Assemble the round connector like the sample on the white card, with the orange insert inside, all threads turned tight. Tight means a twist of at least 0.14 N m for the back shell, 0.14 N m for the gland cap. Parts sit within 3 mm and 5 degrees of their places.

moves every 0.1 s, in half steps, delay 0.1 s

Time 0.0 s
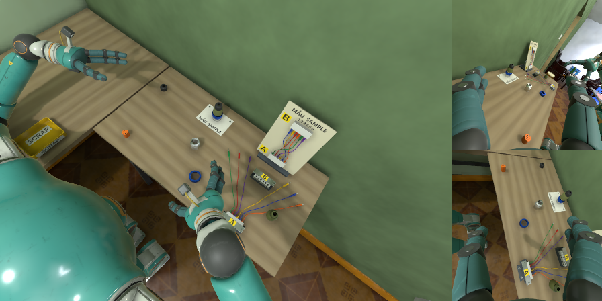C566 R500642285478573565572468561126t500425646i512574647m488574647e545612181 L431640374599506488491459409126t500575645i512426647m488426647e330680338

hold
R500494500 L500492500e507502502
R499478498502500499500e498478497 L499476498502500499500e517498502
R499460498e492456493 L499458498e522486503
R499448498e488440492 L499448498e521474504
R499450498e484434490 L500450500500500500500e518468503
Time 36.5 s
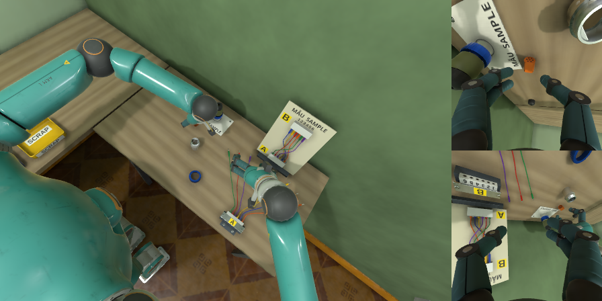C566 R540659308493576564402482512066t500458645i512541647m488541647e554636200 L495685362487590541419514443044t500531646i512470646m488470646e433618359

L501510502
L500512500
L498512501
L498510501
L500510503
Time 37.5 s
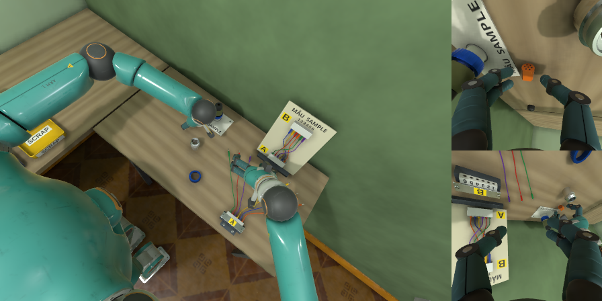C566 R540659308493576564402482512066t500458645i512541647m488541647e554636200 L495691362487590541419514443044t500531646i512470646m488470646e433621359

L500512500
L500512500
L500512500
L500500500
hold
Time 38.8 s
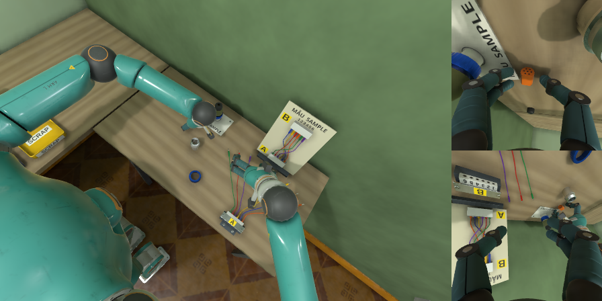C566 R540659308493576564402482512066t500458645i512541647m488541647e554636200 L495694363487591540419514443040t500529645i512472646m488472646e433622359

Lt500495500i500504500m500504500
Lt500495500i500504500m500504500
Lt500495500i500504500m500504500
Lt500495500i500504500m500504500
Lt500495500i500504500m500504500
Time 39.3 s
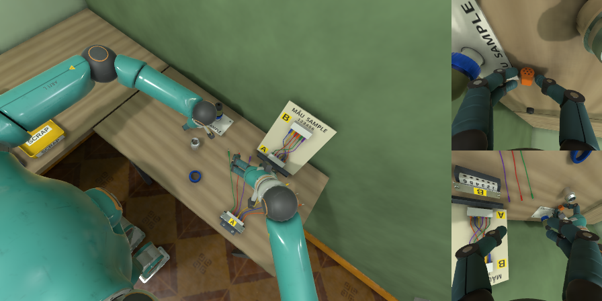C566 R540659308493576564402482512066t500458645i512541647m488541647e554636200 L495694362486591540419513442026t500521645i512478646m488478646e433622359

Lt500495500i500504500m500504500
Lt500495500i500504500m500504500
Lt500501500i500499500m500504500
Lt500501500i500499500m500504500
Lm500504500
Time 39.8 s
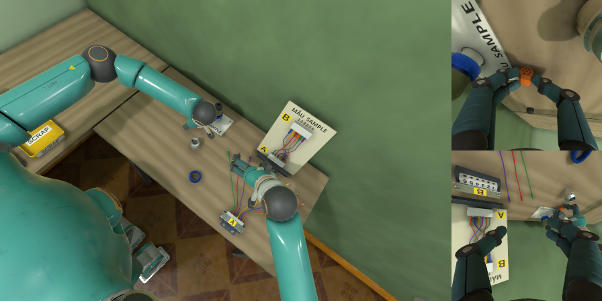C566 R540659308493576564402482512066t500458645i512541647m488541647e554636200 L495694362486591540419513442017t500517646i512481647m488483646e433622359

Lt500493498i500504499m500501499
Lt500489496i500507498m500503498
Lt500491497
Lt500492497i500507498m500506498
L500498500t500492497i500508498
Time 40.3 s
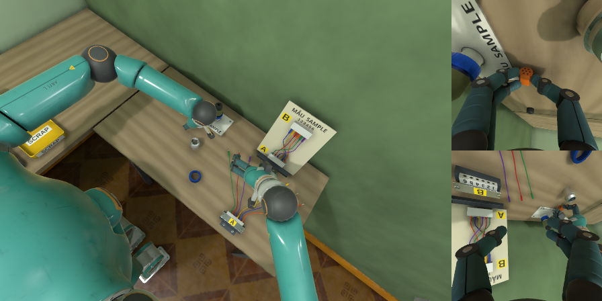C566 R540659308493576564402482512066t500458645i512541647m488541647e554636200 L495694362486591540419513442015t500515645i512481646m488484646e433622359

L499490498
L498482497t500491496m500506498
L496470495497498492500i500509497
L496460495492494483500t500491497i500510497
L493458498483492472500t500491497
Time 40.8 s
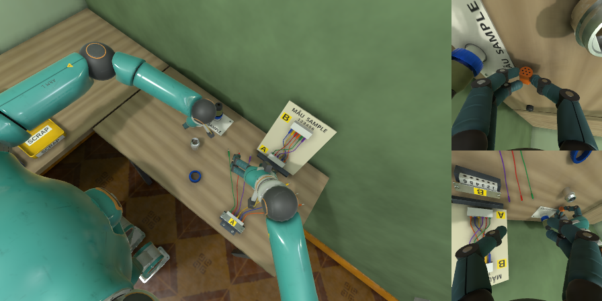C566 R540659308493576564402482512066t500458645i512541647m488541647e554636200 L494690362488591539420514442013t500514645i512481647m488486645e431620360

L489464499474492464500
L482474499470492462500t500490496i500511496m500505498
L477482500469492461500t500489495m500506498
L473490501467494462500i500512495
L468498502466494463500
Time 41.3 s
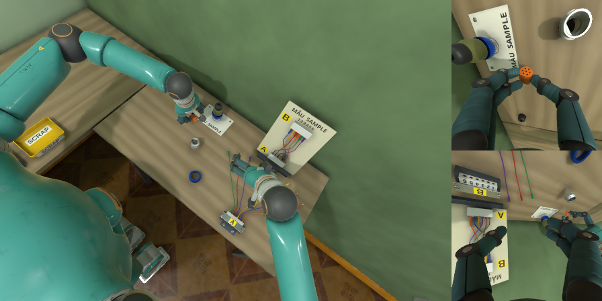C566 R540659308493576564402482512066t500458645i512541647m488541647e554636200 L491681361516597518431524432013t500514645i512482647m488486645e410618370

L470506504467496465500
L470508504465496466500
L470508504464496467500
L470508504464498467500
L470510504462498469500
